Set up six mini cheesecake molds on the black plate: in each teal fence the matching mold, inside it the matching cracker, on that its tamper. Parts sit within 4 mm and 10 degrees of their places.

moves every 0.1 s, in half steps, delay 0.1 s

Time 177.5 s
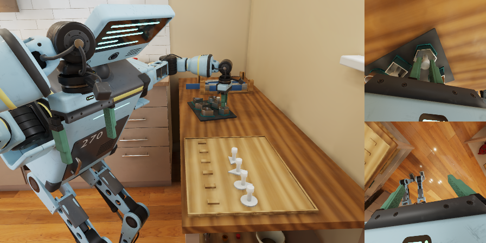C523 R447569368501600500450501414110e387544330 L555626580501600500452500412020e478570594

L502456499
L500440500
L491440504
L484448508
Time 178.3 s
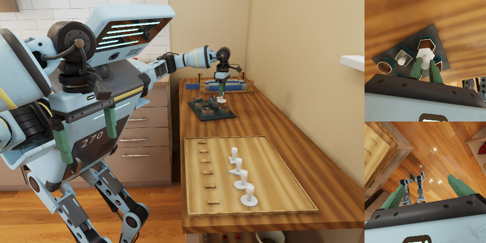C523 R447569368501600500450500414110e387544330 L551610582500600500452500412020e476569594

hold
L501500502
hold
hold
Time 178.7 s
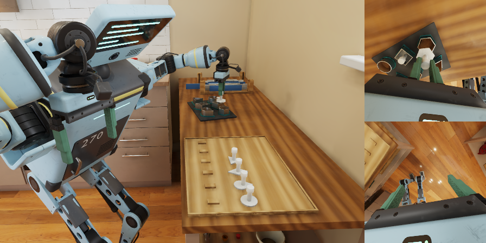C523 R447569368501600500450500414110e387544330 L551610582500600500452500412020e475569595

hold
L507508495
L516518492
L520532490
L518540491
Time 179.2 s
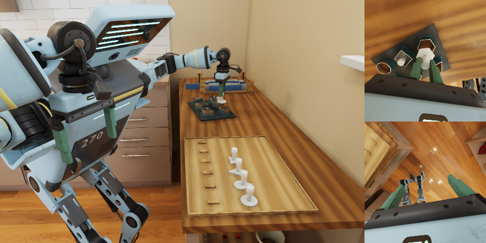C523 R447569368501600500450500414110e387544330 L552612582500600500452500412020e477569594

L510540494
L504532499
L500522500
L500514500
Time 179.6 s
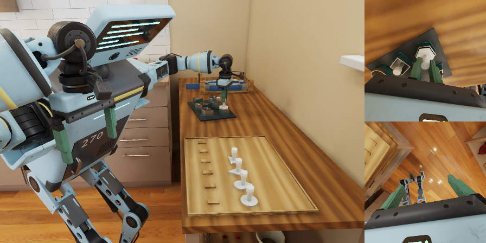C523 R447569368501600500450500414110e387544330 L555620580500600500452500412020e479570593

hold
L498502501
hold
hold
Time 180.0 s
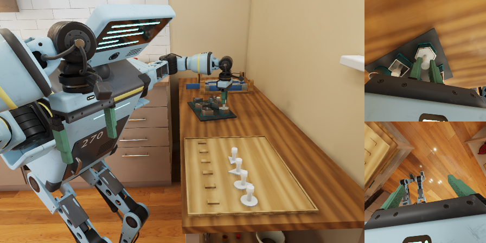C523 R447569368501600500450500414110e387544330 L555622580500600500452500412020e478570593

hold
L500512500
L500524500
L500526500
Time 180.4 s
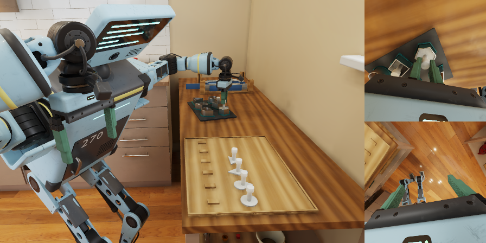C523 R447569368501600500450500414110e387544330 L555623580500600500452500412020e478570594

L500520500
L498512501
hold
hold
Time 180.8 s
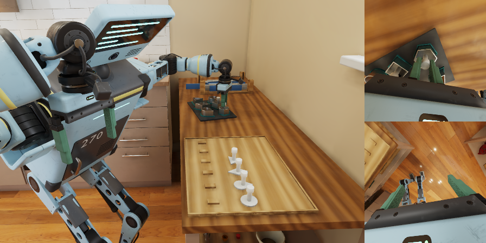C523 R447569368501600500450501414110e387544330 L555626580501600500452500412020e478570594

L500496500
L500480500e500506500
L500456500e500506500
L498442501e502502499
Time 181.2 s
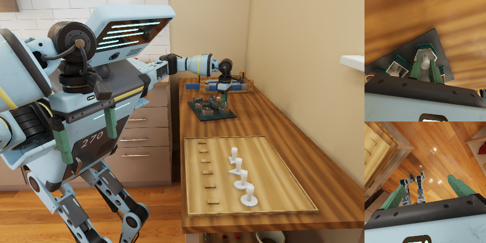C523 R447569369501600500450500414110e387544330 L555623580500600500452500412020e478570594

L491440506
L484448508
L480466510
L482484509
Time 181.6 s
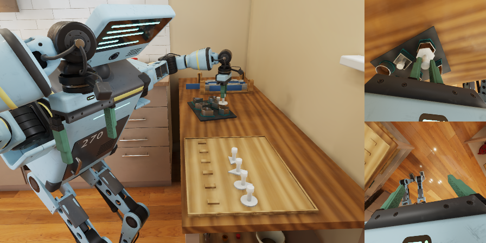C523 R447569368501600500450500414110e387544330 L553612581500600500452500412020e477570594

L490494506
hold
hold
hold
hold
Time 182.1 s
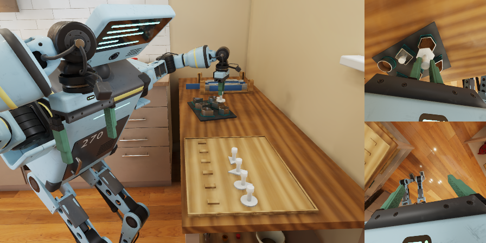C523 R447569368501600500450500414110e387544330 L550610583500600500452500412020e475569595

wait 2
L509506494
L517514489
L521528487
L517538489
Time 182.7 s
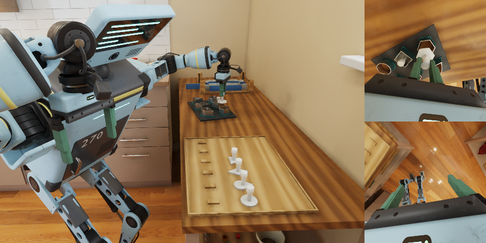C523 R447569368501600500450500414110e387544330 L553612581500600500452500412020e477569594

L510538494
L504532499
L500522500
L500514500
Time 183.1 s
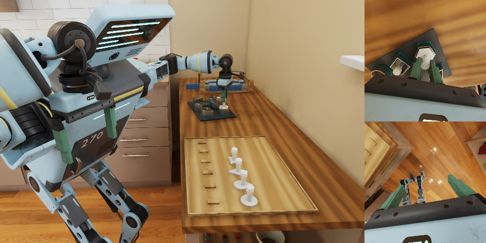C523 R447569368501600500450500414110e387544330 L555620580500600500452500412020e479570593

hold
hold
hold
L498512501
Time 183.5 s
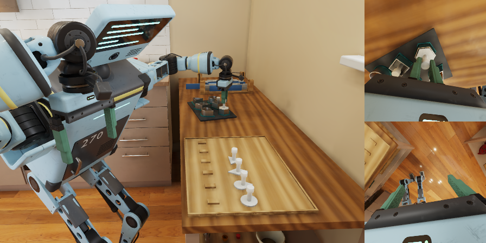C523 R447569368501600500450500414110e387544330 L555621580500600500452500412020e478570593

L498524501
L498526501
L500520500
L500512500
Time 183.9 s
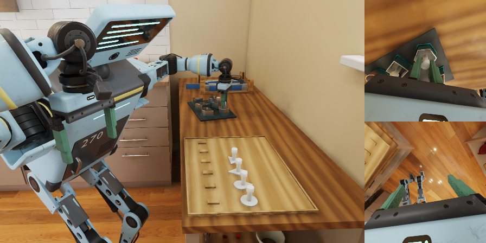C523 R447569368501600500450500414110e387544330 L555626580500600500452500412020e478570594

hold
hold
L500500500500500500500
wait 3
L500502500500500500510
hold
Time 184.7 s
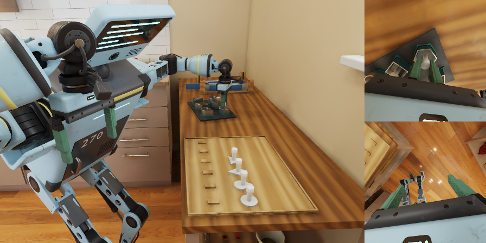C523 R447569368501600500450500414110e387544330 L555626580501600500453500412024e478570594

hold
hold
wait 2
L500486500501500502500
L499472496
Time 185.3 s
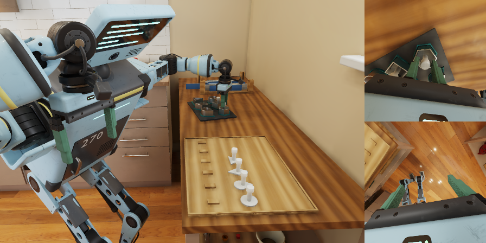C523 R447569368501600500450500414110e387544330 L555626580500600500453500412030e478570594

L499456477
L496444452
L493452423
L494470403500500500509
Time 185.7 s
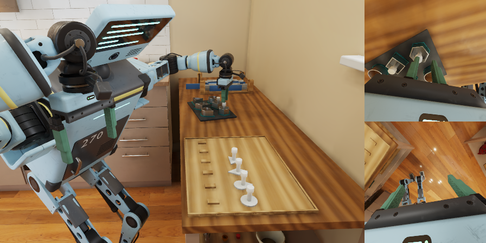C523 R447569369501600500450500414110e387544330 L554616573500600500452500412030e479569593

L492486393
L492494392498500501500
L492498392
L490500392
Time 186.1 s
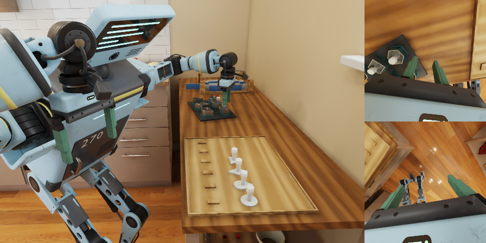C523 R447569368501600500450500414110e387544330 L552613550500600500452500412039e486570590

L491500390
L492500392500502500500
L492500393
L491500394e559514453
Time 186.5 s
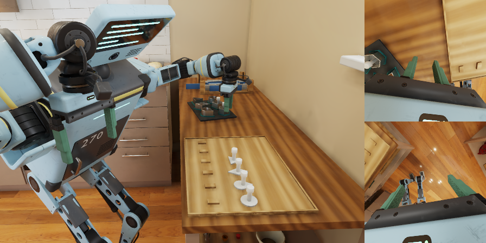C523 R447569368501600500450500414110e387544330 L550613524500600501452501412039e500575581

L492500392e560512444
L492500392e559510438
L490502392498500501500
L490500392
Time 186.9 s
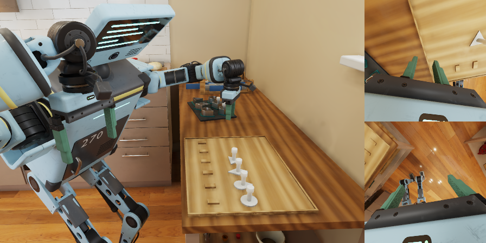C523 R447569368501600500450500414110e387544330 L548612504500600501452501413039e510577571

L492500392
L492502392499502498500
L491506394e542502415
L491508394e535490415
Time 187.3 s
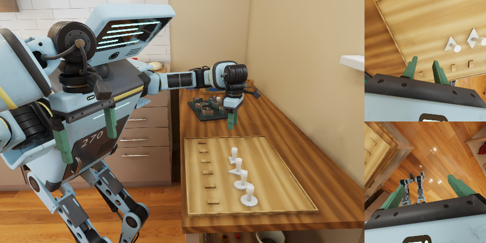C523 R447569368501600500450500414110e387544330 L546613480500600500451500413039e522580553

L492512402e528488423
L492516415
L494518442
L498512467
